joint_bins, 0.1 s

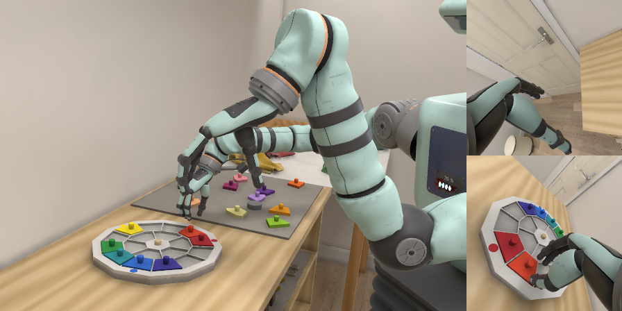R joints 1 72 5 95 104 -64 -8, 446 -484 67, 1 0 -100, 91 41 1, 25, tips 12 20 104, 20 59 105, 5 58 105. L joints 78 -10 11 89 53 -161 80, 575 53 326, 0 0 -100, -100 0 0, 81, tips 13 10 103, 18 -89 104, 3 -89 105. Torso joints 236. Base. Camera 773 586 504, -36 -90 -24, -93 35 8

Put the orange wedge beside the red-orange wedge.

110 133 142 132 123 135 142 82 128 128 128 128 128 128 128 128 128 128 128 128 128 128 128 128 255 128 128 128 128 128 128 128 128 128 128 128 128 128
